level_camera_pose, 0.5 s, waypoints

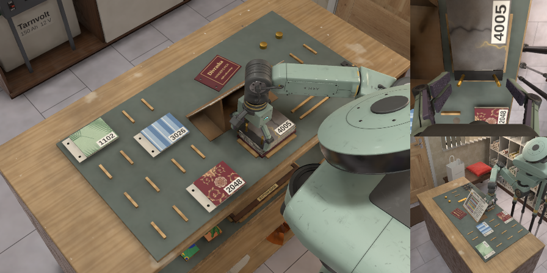R 126 1133 855, 0 100 0, 66 0 -75, 108. Base. Camera 1198, -1 80 60, 100 1 0
R531783464500600500566500425108 B500500500

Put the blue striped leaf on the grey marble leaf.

R503781448500600500566500425108
